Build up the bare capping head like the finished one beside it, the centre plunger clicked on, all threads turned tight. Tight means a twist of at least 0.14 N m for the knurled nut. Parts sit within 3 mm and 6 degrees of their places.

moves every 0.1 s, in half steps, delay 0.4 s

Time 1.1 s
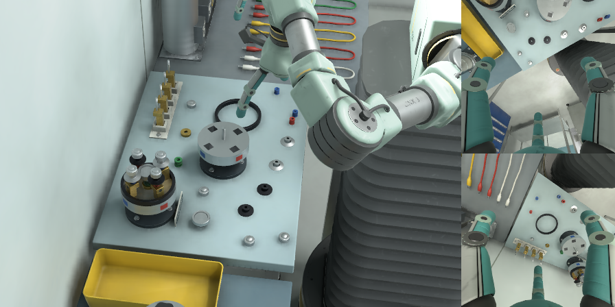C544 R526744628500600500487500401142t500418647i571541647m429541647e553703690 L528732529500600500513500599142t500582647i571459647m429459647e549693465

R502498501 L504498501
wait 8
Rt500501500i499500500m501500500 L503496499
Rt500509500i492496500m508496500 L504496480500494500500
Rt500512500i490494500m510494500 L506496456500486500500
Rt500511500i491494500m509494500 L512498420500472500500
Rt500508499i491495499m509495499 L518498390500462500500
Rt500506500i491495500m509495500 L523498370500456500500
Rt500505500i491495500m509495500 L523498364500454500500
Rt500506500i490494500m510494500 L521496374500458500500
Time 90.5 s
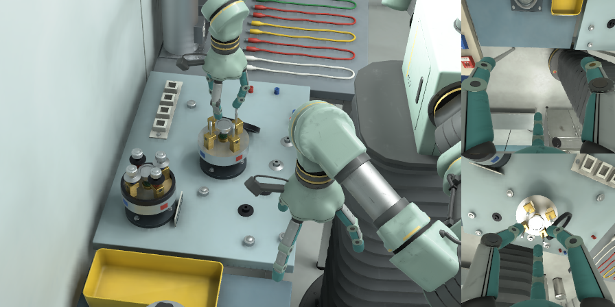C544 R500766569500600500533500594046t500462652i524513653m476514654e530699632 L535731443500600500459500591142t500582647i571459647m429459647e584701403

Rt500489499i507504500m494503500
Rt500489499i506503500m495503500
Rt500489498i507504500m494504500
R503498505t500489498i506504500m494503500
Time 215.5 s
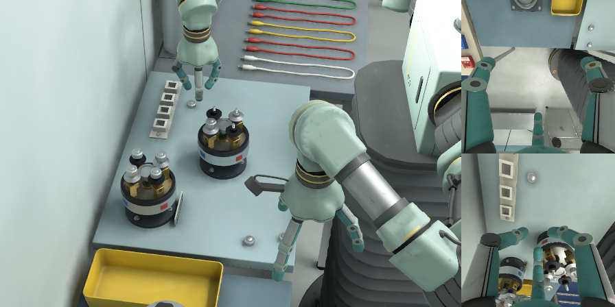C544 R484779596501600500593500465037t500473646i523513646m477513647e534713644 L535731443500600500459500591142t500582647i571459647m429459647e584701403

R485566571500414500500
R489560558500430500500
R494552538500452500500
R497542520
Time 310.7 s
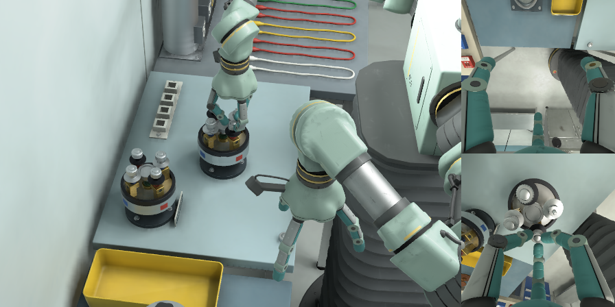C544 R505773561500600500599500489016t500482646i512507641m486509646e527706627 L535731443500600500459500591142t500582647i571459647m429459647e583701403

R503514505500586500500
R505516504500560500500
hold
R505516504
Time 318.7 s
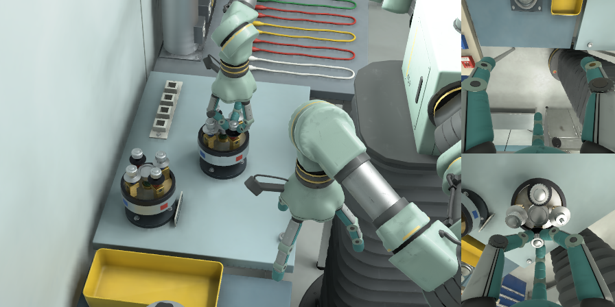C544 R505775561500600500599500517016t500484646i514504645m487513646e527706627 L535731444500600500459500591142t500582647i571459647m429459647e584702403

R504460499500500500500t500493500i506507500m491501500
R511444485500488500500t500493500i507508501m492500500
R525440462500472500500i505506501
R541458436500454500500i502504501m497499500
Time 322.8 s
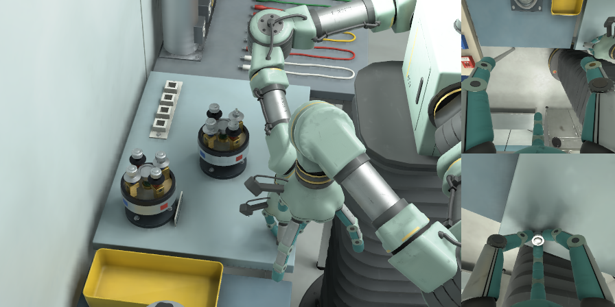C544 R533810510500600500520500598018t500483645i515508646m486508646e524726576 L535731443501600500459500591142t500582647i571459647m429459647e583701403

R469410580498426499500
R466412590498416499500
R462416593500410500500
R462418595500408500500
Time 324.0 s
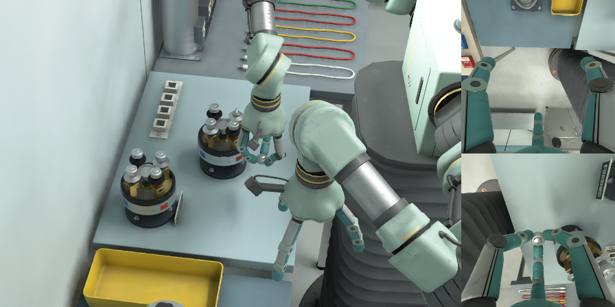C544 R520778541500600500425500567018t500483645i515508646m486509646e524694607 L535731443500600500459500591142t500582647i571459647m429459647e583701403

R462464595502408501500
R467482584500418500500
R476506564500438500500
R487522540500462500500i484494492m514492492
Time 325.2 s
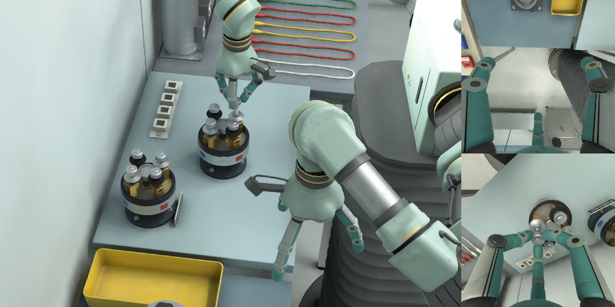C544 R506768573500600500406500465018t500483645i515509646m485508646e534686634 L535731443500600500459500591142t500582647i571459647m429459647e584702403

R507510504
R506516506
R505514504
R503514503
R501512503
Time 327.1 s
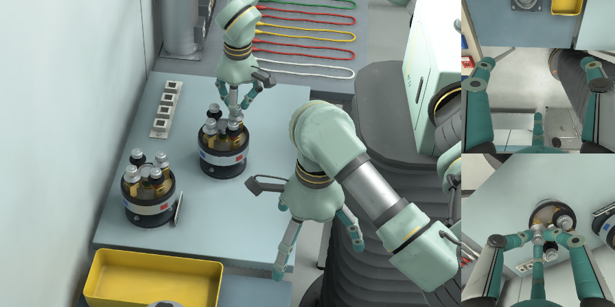C544 R507774574500600500406500466018t500483645i515509646m485508646e533689634 L535731443500600500459500591142t500582647i571459647m429459647e584702403

R503498503500658500500
R503498503500658500500
R503498503502658501500
R504500501500658500500
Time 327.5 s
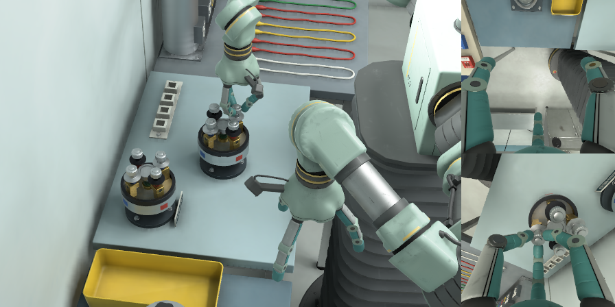C544 R507774574500600500401500514018t500483645i515509646m486509646e533690635 L535731443500600500459500591142t500582647i571459647m429459647e584702403

R504498501500658500500
R504498501500658500500
R504498501500658500500
R504500501500658500500
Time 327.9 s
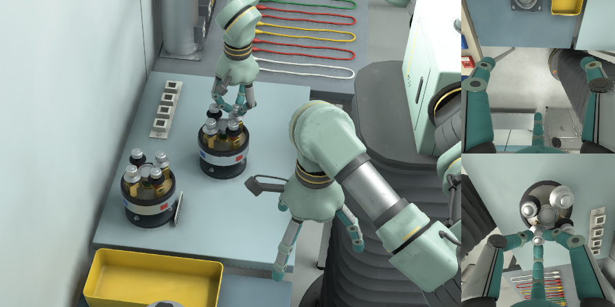C544 R507774574500600500447500585018t500483645i515508646m486509646e533693636 L535731443500600500459500591142t500582647i571459647m429459647e584702403

R504498501500658500500
R504500501500658500500
R504498501500658500500
R504500501500658500500
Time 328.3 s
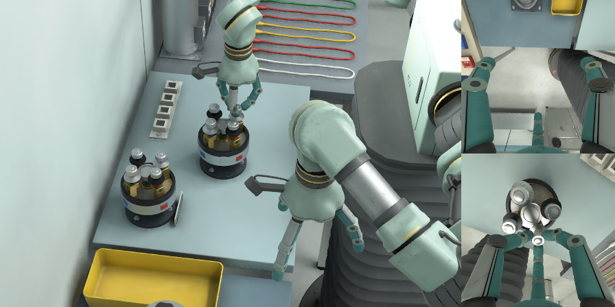C544 R507774574500600500521500598018t500483645i515508646m486509646e532697637 L535731443500600500459500591142t500582647i571459647m429459647e584702403

R502498501500658500500
R502500501501658498500
R502498501501658498500
R501500503501658498500e496526499
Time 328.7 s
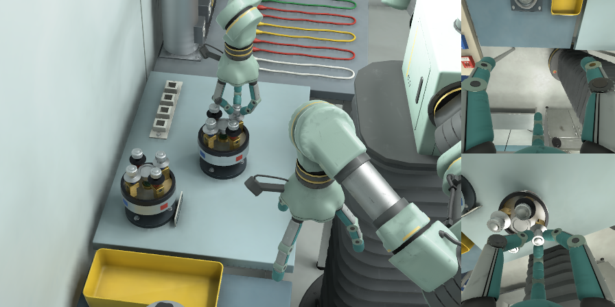C544 R507774573500600500593500537018t500483645i515508646m486509646e532701638 L535731443500600500459500591142t500582647i571459647m429459647e584702403

R501498503500658500500
R501500503500658500500
R501500503500658500500
R501500503500650500500
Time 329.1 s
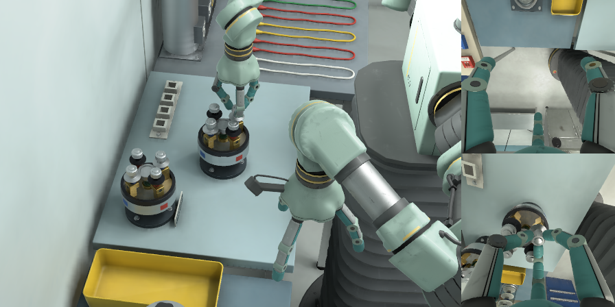C544 R507774573500600500588500452018t500483645i515508646m486509646e532706639 L535731443500600500459500591142t500582647i571459647m429459647e584702403

R501498503500610500500
R504498501500562500500
hold
R504498501500506500500
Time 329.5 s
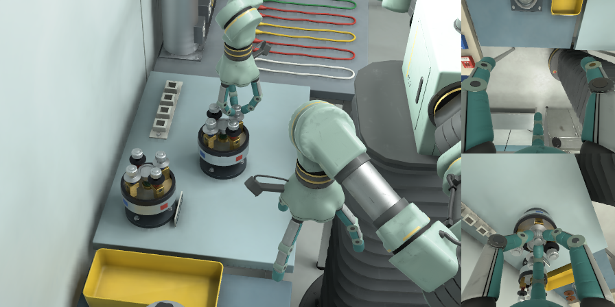C544 R507774573500600500530500404018t500483645i515508646m486509646e531710640 L535731443500600500459500591142t500582647i571459647m429459647e584702403

hold
hold
Rt500505498i492497497m507496497
R501500503500490500500t500499500i499500500m501500500
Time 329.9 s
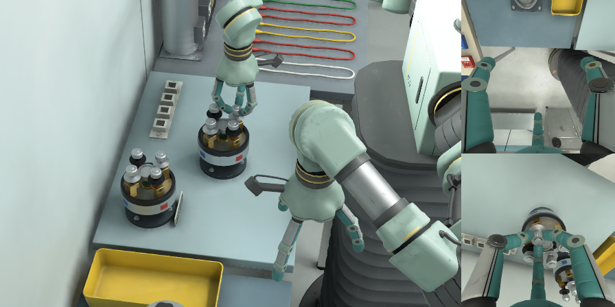C544 R507774573500600500471500404018t500483645i515508646m486509646e531714640 L535731443500600500459500591142t500582647i571459647m429459647e584702403

R501500503500452500500t500498500i501501500m499501500
R501500503500408500500t500498500i502501500m498501500
R504500501500372500500
R502498501500358500500
R504496501500354500500
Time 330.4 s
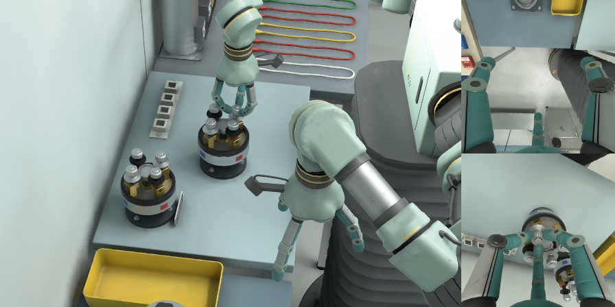C544 R507774573500600500471500404019t500482645i515509646m485509646e531713640 L535731443500600500459500591142t500582647i571459647m429459647e584702403

R501496503499352502500t500499500i501501500m499501500
R503496503497352501500
R501498503498352499500i501501500
R501498503500352500500t500499500i501501500m499500500
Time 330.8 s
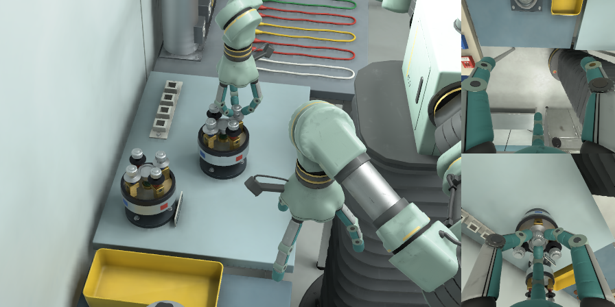C544 R507774573501600500529500404023t500480646i517510646m483510646e531710639 L535731443500600500459500591142t500582647i571459647m429459647e584702403

R502498501500352500500t500498501m499500500
R504498501500352500500
R504498501500352500500
R504496501500352500500i501500500m499500500
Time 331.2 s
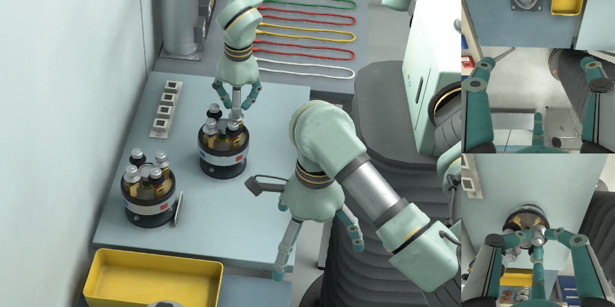C544 R507774573500600500585500447025t500480646i518510646m482511646e532705639 L535731443500600500459500591142t500582647i571459647m429459647e584702403

R501496503497352501500
R501498503498352499500
R501498503498352499500
R501498503500352500500
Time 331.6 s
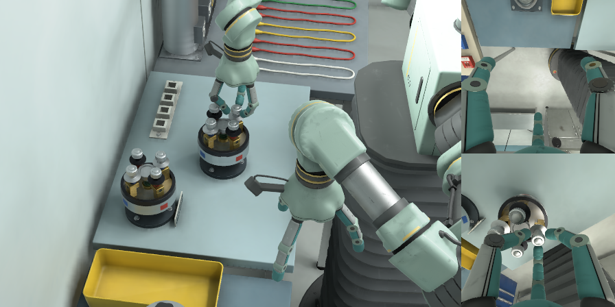C544 R507774573501600500593499536028t500478646i519511646m481511646e532701638 L535731443500600500459500591142t500582647i571459647m429459647e584702403

R502498501499352502500
R504498501499352502500
R504496501500352500500
R503498503500352500500
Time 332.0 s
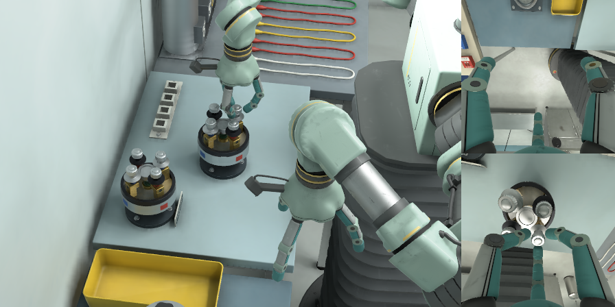C544 R507774573501600500537500593029t500478646i519511646m481511646e532697637 L535731443500600500459500591142t500582647i571459647m429459647e584702403

R501496503500352500500
R501498503498352499500
R502498501500352500500
R504498501500352500500
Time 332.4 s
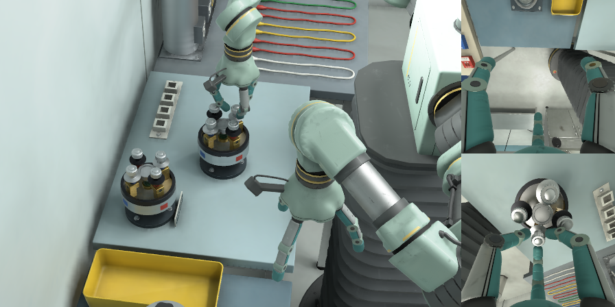C544 R507774573500600500457500590029t500478646i519511646m481511646e532694636 L535731443500600500459500591142t500582647i571459647m429459647e584702403

R501498503500360500500
R503498503500398500500
R501498503500442500500
hold
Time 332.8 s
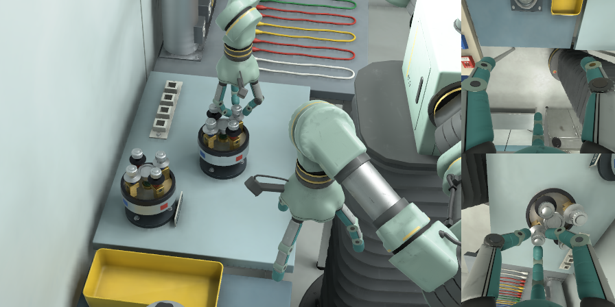C544 R507774573500600500405500530029t500478646i519511646m481511646e533691635 L535731443500600500459500591142t500582647i571459647m429459647e584702403

hold
hold
hold
Rt500505500i496498500m504498500
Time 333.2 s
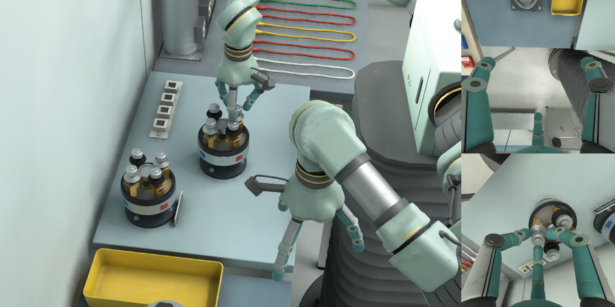C544 R507774573500600500405500468029t500478646i519511646m481511646e533690634 L535731443500600500459500591142t500582647i571459647m429459647e584702403

R504498501500502500500
R504498501500504500500t500505500
R504498501500514500500t500505500i496498500m504498500
R504498501500552500500t500502499i497498499m503499499
R503498503500596500500t500507497i491495496m509495496
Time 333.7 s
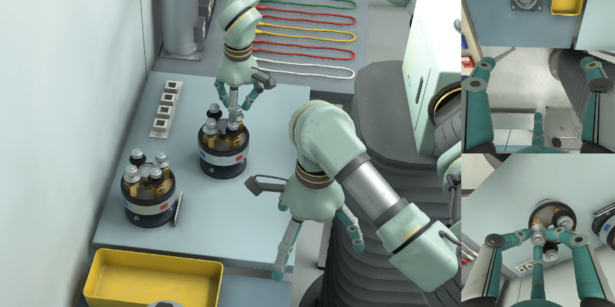C544 R507774573500600500406500465025t500480647i518510646m482510646e533689634 L535731443500600500459500591142t500582647i571459647m429459647e584702403

R503498503500632500500t500511494i485492491m514491491
R503498503500646500500t500512494i484492491m515489491e497514503
R502498501500650500500
R502496501499652502500
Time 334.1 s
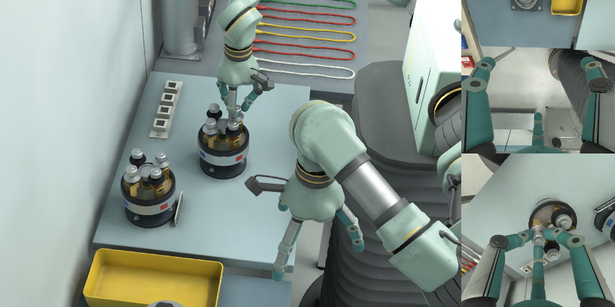C544 R507774573500600500404500473021t500483647i516510647m484510647e533690634 L535731443500600500459500591142t500582647i571459647m429459647e584701403

R504496501499652502500
R504496501499652502500i485493492m514490492
R503498503500650500500
R501496503500652500500
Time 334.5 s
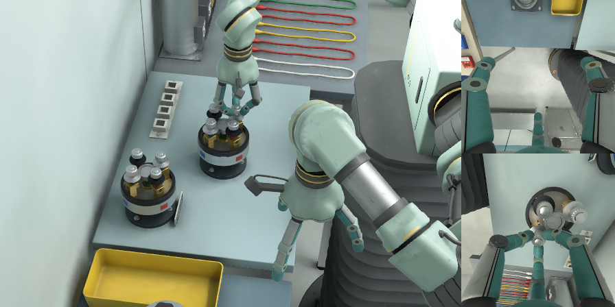C544 R507774573501600500416500555018t500484646i515508646m486509646e533692635 L535731443500600500459500591142t500582647i571459647m429459647e584701403

R501498503500652500500
R504496501500652500500
R504498501500652500500
R504498501500652500500e497516501
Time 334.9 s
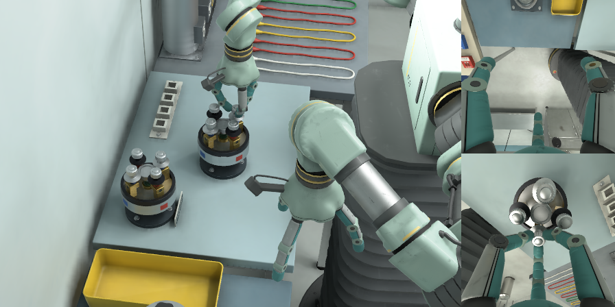C544 R507774573500600500475500597018t500484646i515508646m486509646e532695636 L535731443500600500459500591142t500582647i571459647m429459647e584701403

R503498503500652500500i484494492m513489492
R501498503500650500500
R504498501500650500500
R504498501500650500500
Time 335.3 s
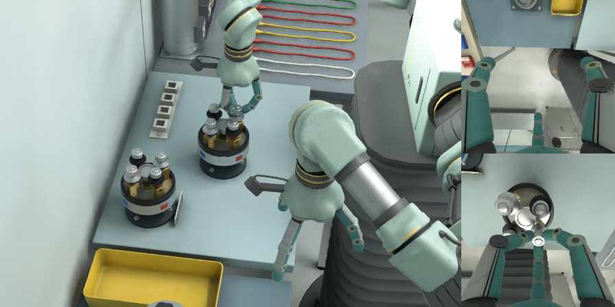C544 R507774573500600500556500583018t500484646i515508646m486509646e532698637 L535731443500600500459500591142t500582647i571459647m429459647e584701403

R504498501500652500500
R504498501500652500500
R502498501500652500500
R502498501500652500500
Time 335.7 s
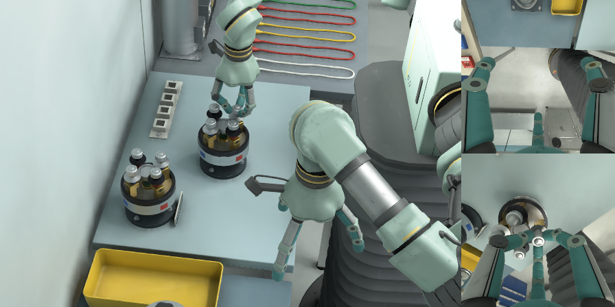C544 R507774573500600500600500504018t500484646i515509646m485508646e532701638 L535731443500600500459500591142t500582647i571459647m429459647e584702403

R501498503500652500500
R501498503500652500500
R503498503500652500500
R504498501500644500500
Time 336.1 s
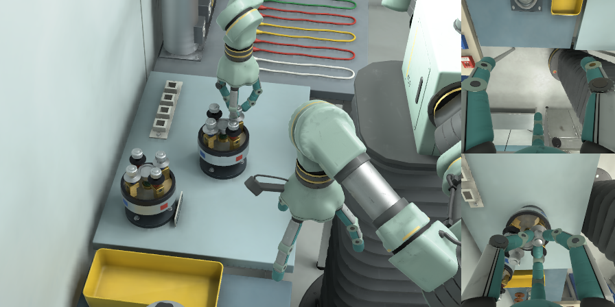C544 R507775573500600500569500428018t500484646i515509646m485508646e532706639 L535731443500600500459500591142t500582647i571459647m429459647e584702403

R504498501500604500500
R502496501500558500500
hold
hold
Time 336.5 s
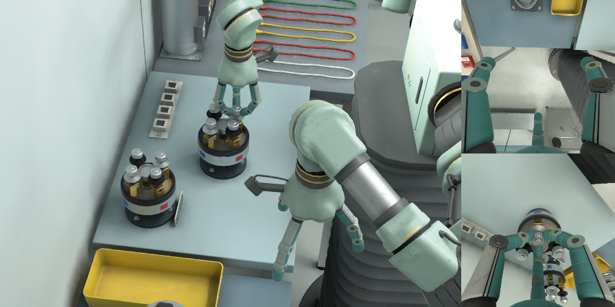C544 R507775573500600500492500400018t500484646i515509646m485508646e531711639 L535731443500600500459500591142t500582647i571459647m429459647e584702403

hold
hold
Rt500506497i492497496m507495496
R503498503498490499500t500499500i499500500m501500500
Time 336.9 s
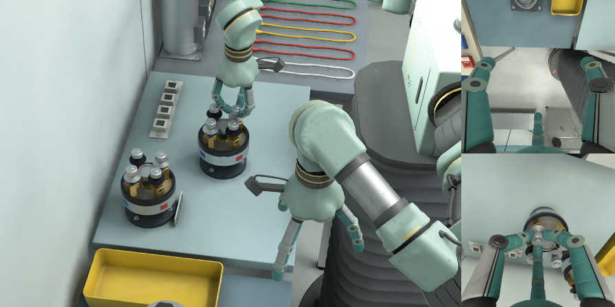C544 R507775573500600501458500409018t500484646i515509646m485508646e531714639 L535731443500600500459500591142t500582647i571459647m429459647e584702403

R503498503498452499500t500499500i501501500m499501500
R503498503498406499500t500498500i502501500m498501500
R501498503500370500500t500497500i503501500m498501500
R502498501500354500500
R502496501499350502500i501500500
R504496501500348500500t500499500i501501500
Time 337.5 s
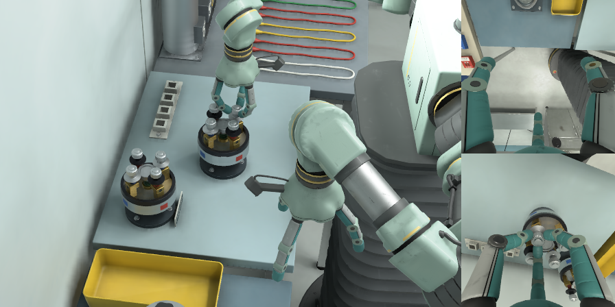C544 R507775573500600500469500405021t500482646i516510646m483509646e531714640 L535731443500600500459500591142t500582647i571459647m429459647e584702403

R503496503500348500500t500499500m499501500
R503498503500348500500
R501498503500348500500t500499500i501500500
R502498501498348499500
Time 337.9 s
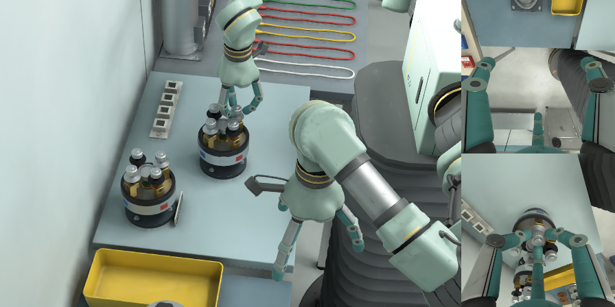C544 R507774573500600500546500411026t500479646i518510646m482510646e531709639 L535731443500600500459500591142t500582647i571459647m429459647e584702403

R502498501500348500500
R501496503498348499500
R503496503497348501500
R503496503498348499500
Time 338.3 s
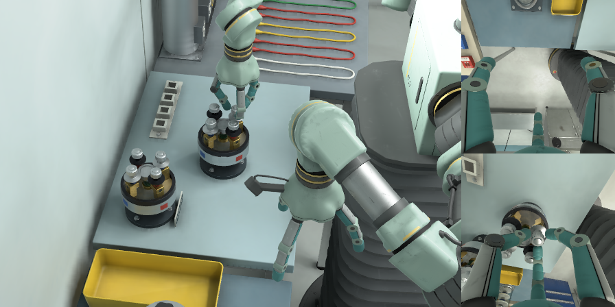C544 R507774574500600500597500476028t500478646i519511646m481511646e532704638 L535731443500600500459500591142t500582647i571459647m429459647e584702403

R503498503499350502500
R502498501499348502500
R502498501500348500500
R502498501500348500500
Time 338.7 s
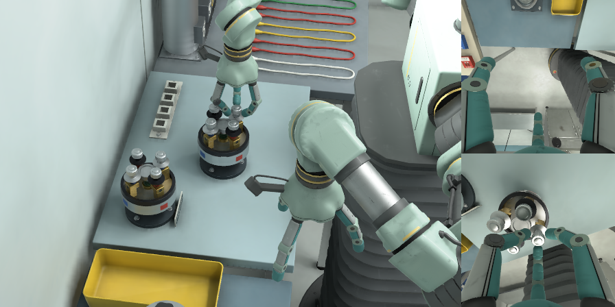C544 R507774573500600500582500557028t500478646i519511646m481511646e532700638 L535731443500600500459500591142t500582647i571459647m429459647e584702403

R501496503500348500500
R503496503498348499500
R503498503500348500500
R504498501500348500500
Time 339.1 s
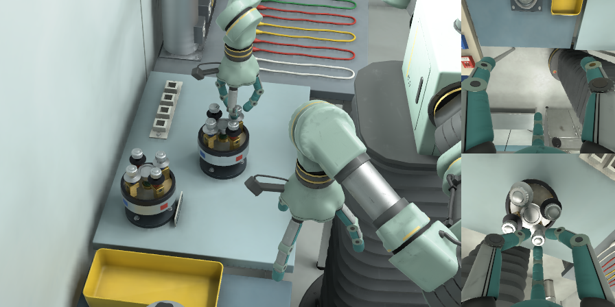C544 R507774573500600500512500599028t500478646i519511646m481511646e532696637 L535731443500600500459500591142t500582647i571459647m429459647e584702403

R502498501500348500500
R502498501498348499500
R501496503498350499500
R501496503498356499500
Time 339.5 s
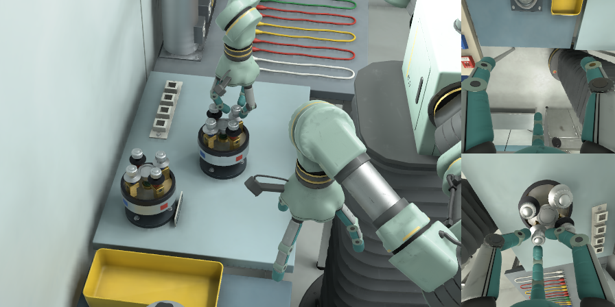C544 R507774573500600500442500582028t500478646i519511646m481511646e533693636 L535731443500600500459500591142t500582647i571459647m429459647e584702403

R503496503500396500500
R503498503500440500500
hold
hold
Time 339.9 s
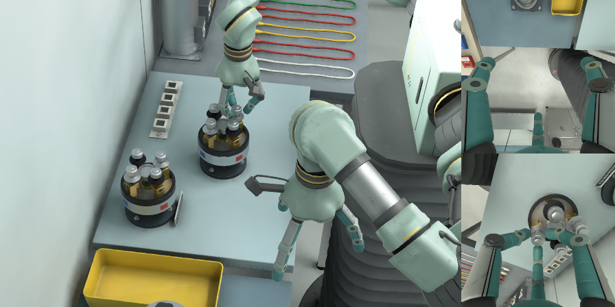C544 R507774573500600500400500501028t500478646i519511646m481511646e533691634 L535731443500600500459500591142t500582647i571459647m429459647e584702403

hold
hold
Rt500505500i496498500m504498500
R502498501499502502500
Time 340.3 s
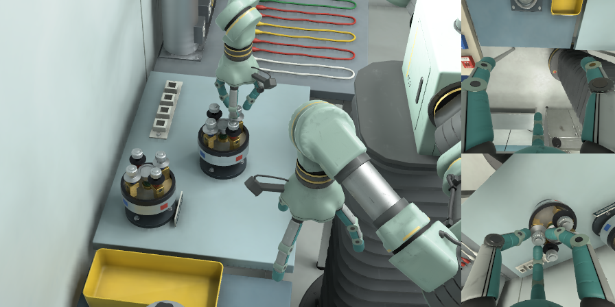C544 R507774574501600500406501465028t500478646i519511646m481511646e533690634 L535731443500600500459500591142t500582647i571459647m429459647e584702403

R502498501499504502500m504498500
R502498501500514500500t500505500i500501500m504498500
R502498501500554500500t500503498i496498498m504498498
R502498501500596500500t500508496i490494495m510494494e497504497
R502498501500632500500t500511494i483490491m515490491
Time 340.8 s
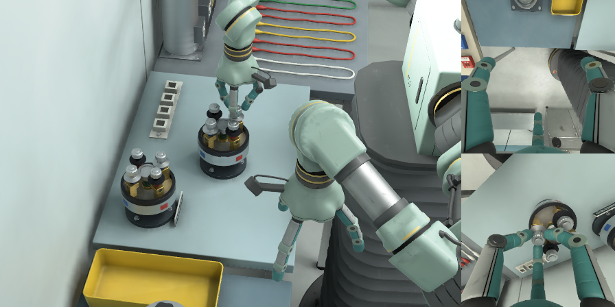C544 R507774573500600500406500466022t500481647i517510646m483509647e533690634 L535731443500600500459500591142t500582647i571459647m429459647e584702403

R504498501500646500500i483491491m515490491
R504496501500650500500t500511495m514491492
R503496503500652500500i484493492
R501496503500652500500
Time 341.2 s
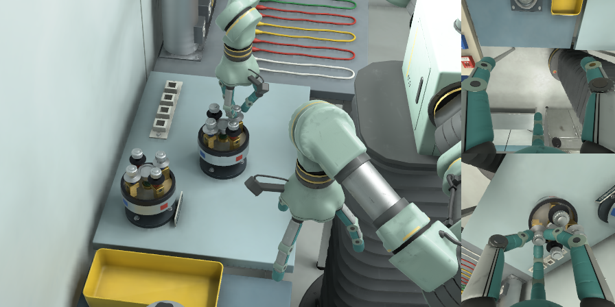C544 R507774573500600500400500497019t500483646i517509646m485509646e533690634 L535731443500600500459500591142t500582647i571459647m429459647e584702403

R501498503500652500500
R502498501500650500500
R504498501500650500500
R504496501500652500500
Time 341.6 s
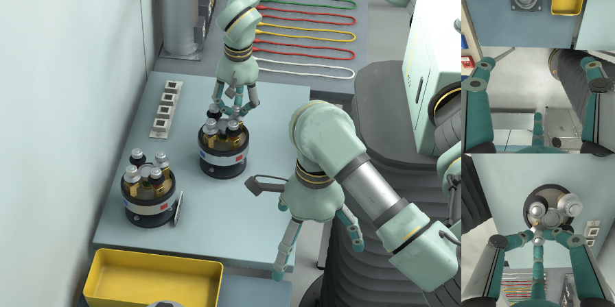C544 R507774573500600500430500572018t500483646i516508646m486509646e533692635 L535731443500600500459500591142t500582647i571459647m429459647e584702403

R503498503500652500500
R501496503502652501500
R501498503502652501500i483494491m513490492
R504498501500652500500
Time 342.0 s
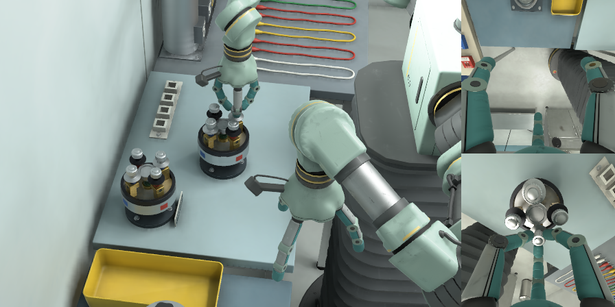C544 R507774573500600500506500600018t500484646i516508646m486509646e532695636 L535731443500600500459500591142t500582647i571459647m429459647e584702403

R504498501500652500500
R504496501500650500500
R504496501500650500500
R503498503500652500500
